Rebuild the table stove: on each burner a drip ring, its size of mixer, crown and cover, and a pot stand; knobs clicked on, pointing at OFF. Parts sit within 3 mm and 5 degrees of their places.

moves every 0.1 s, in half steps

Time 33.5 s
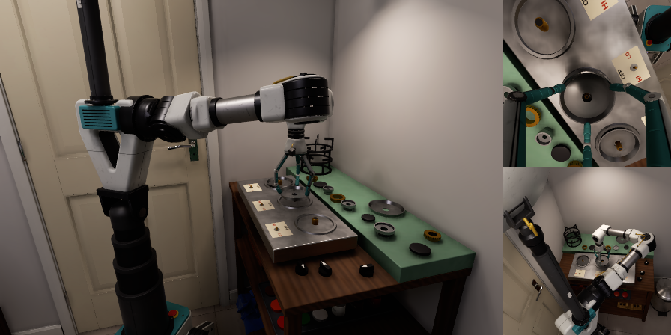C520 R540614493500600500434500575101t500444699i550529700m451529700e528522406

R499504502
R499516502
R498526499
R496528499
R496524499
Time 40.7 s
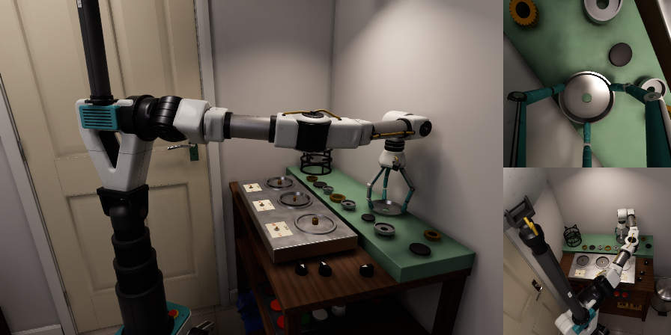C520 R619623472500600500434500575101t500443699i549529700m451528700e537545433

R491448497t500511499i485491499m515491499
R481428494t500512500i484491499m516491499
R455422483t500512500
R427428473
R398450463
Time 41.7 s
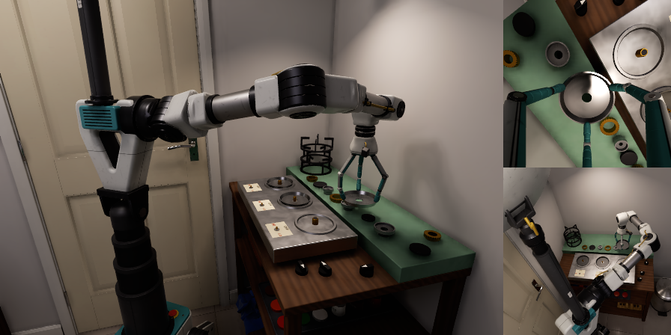C520 R587608462501600500434501575101t500444699i549529699m451529700e524517401

R371500456
R373498459
R374496459e436458440
R376498460
R386504461
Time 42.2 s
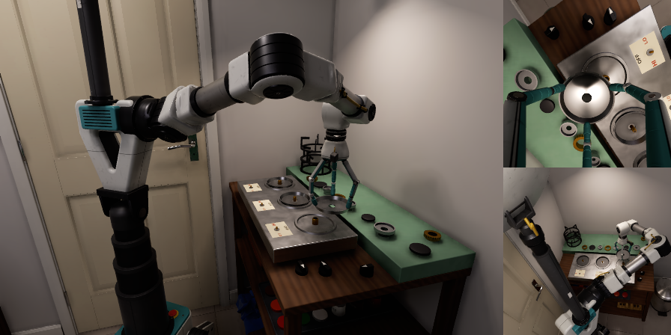C520 R562608453501600500434500575101t500444699i549529699m451529700e510504387

R400512466
R426522477
R450530485
R475526493
R489516496
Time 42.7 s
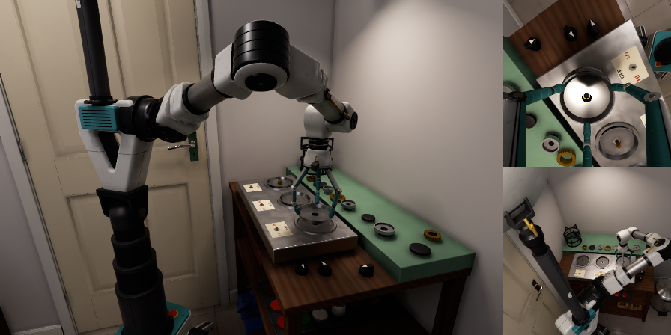C520 R549613449500600500434500575101t500444699i549529699m451529700e503500382

R496506499
hold
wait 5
R499498502
hold
R499498502
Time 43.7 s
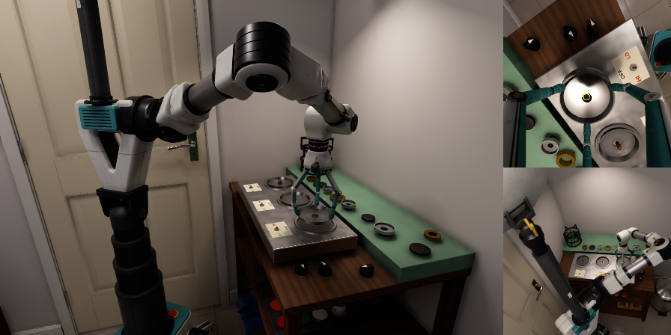C520 R549614449500600500434500575101t500444699i549529699m451529700e503501383

hold
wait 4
R499500502
R499504502
R499516502
R497528501
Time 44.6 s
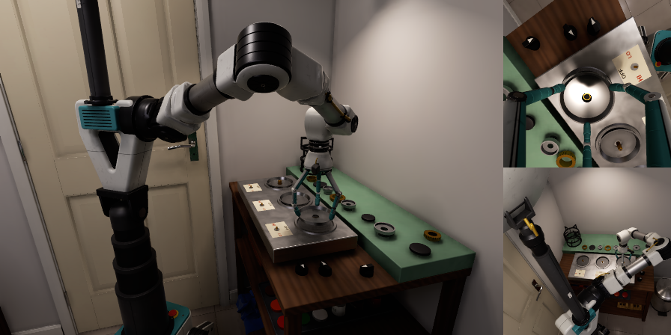C520 R550614449500600500434500575101t500444699i549529699m451529700e504501383

R497530501
R497524501e514520503
R497514501
R497508501
hold
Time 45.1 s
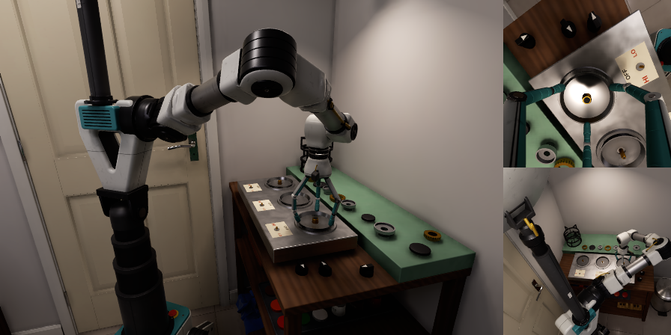C520 R550620449500600500434500575101t500444699i549529699m451529700e506503384

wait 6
Rt500510500i486492499m514492499
R496496499t500503500i494496500m506496500
R496494499t500495500i503502500m497502500
R498490499t500492500i506504500m494504500
R497480501t500492500i507504500m493505500
R497470501t500497500i504502500m496502500
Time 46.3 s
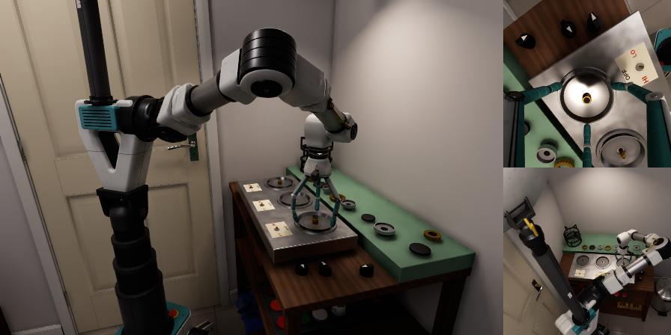C520 R550619449500600500434500575114t500436699i555532700m445532700e506503384

R497462501
R498462499
R498472499
hold
hold
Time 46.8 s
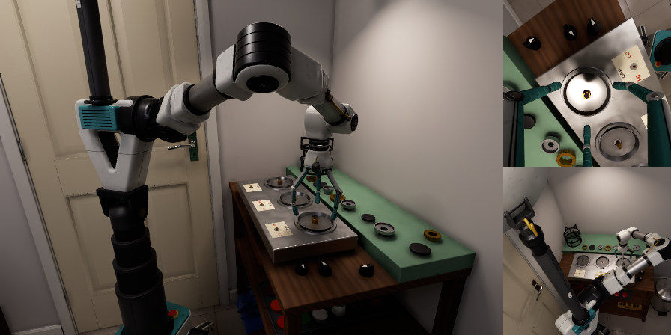C520 R550613449500600500434500575116t500435699i556532700m444532700e504501383

hold
R517492493t500503500i498499500m502499500
R541486486t500509500i493496500m507496500
R571486478t500513500i490494500m510494500
R594490471t500512500i490494500m510494500e530532512
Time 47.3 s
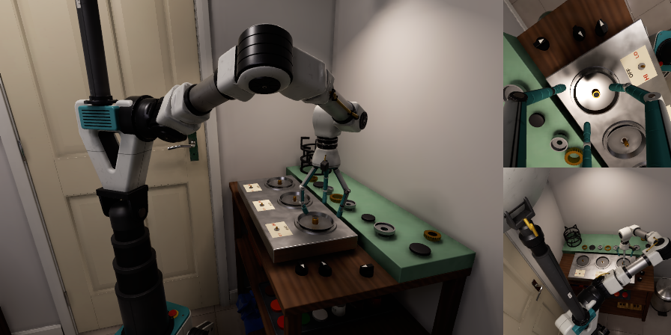C520 R557612447500600500434499575095t500447699i547527700m453527700e504502383

R613494465t500505500i496498500m504498500e538540517
R624498460t500502500i496498500m504498500e545546524
R631498458t500505500i494497500m506497500e548546531
R630498460t500501500i498499500m502499500e552548539
R623500462e555550544
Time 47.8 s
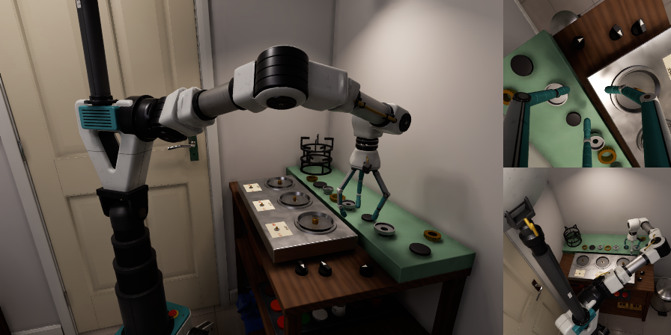C520 R584612439499600501434499575082t500453699i541524700m459524700e513510388

R609502465
R586510472
R562516479
R536516489
R516512495
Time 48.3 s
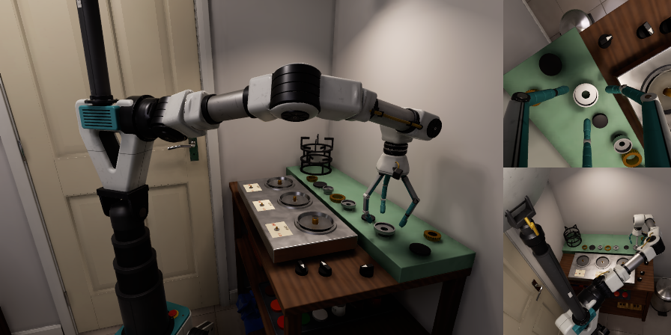C520 R599615434499600501434499575084t500452699i542524700m458524700e521517395

hold
hold
hold
R496516499t500503500i498498500m502498500
R495532496t500505500i496497500m504497500
R495540496t500505500i496497500m504497500
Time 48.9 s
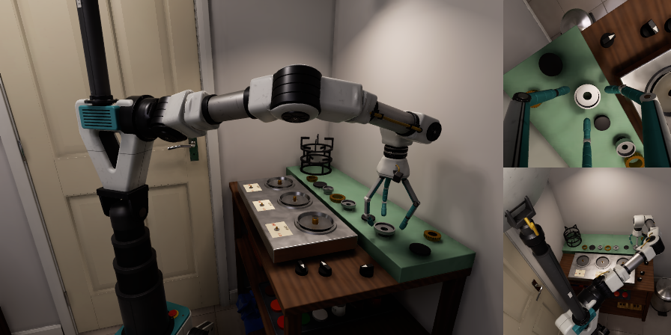C520 R599618434500600500434500575079t500455699i540523700m460523700e521518396

R496534499i496498500m504498500
R496522499t500507499i491495499m509495499
Rt500501500i499500500m501500500
hold
hold
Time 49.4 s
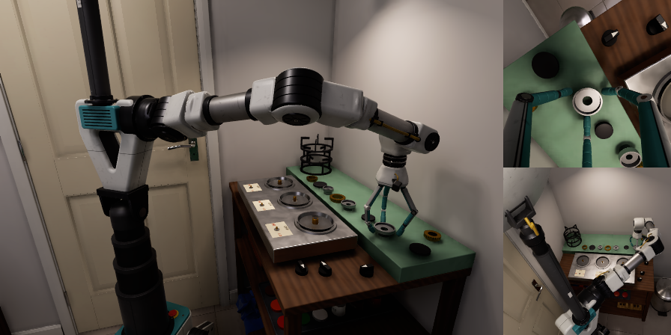C520 R599623433500600500434500575069t500459699i535520699m465520700e522519396

Rt500499500
Rt500499500
Rt500505500i496497500m504497500
Rt500505500
Rt500505500i496497500m505497500
Rt500505500i495498500m505498500
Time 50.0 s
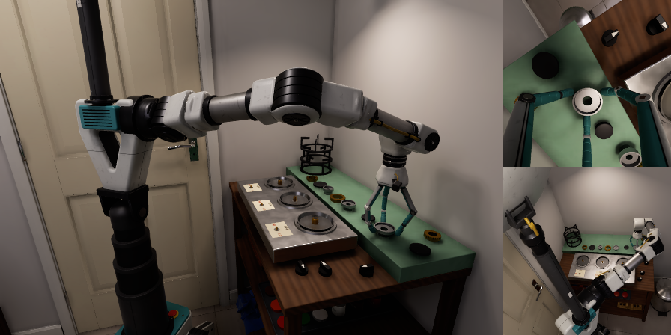C520 R599623433500600500434500575060t500464699i532518700m468518700e522519396

Rt500505500i495498500m505498500
Rt500505500i499500500m501500500
Rt500503500i496498499m505497499
Rt500506498i489494497m511494497
Rt500510498i484490496m517490496
Rt500511497i484490496
R497488501i484491496
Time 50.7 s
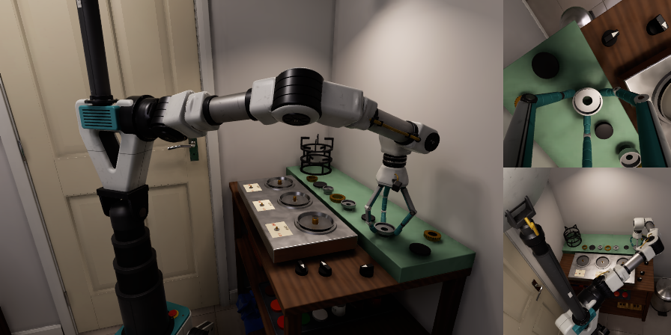C520 R599623433500600500434500575054t500467699i530517699m471517699e522519396

R497476501m515492496
R494456500
R487434502m515491496
R465424509e481480481
R432430521
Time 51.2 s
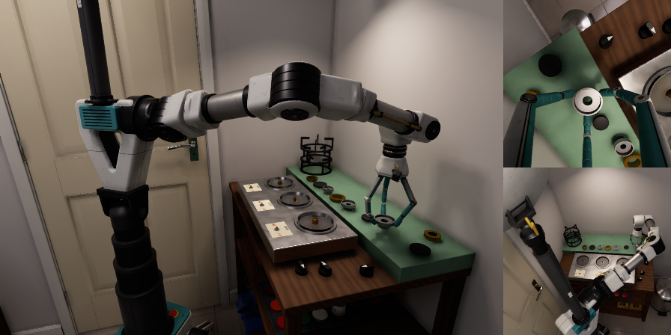C520 R598614434500600500434500575054t500467699i530517699m471517699e520516394

R401448530
R382468536
R373484539
R370492540e459470467
R370496540e462476470
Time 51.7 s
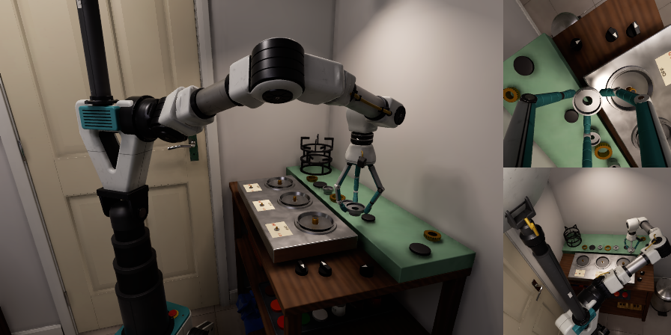C520 R576608441501600500434501575054t500467699i530517699m471517699e509506386

R370498540e464478475
R380504537e472480482
R396514532e482488490
R423522522
R451530515
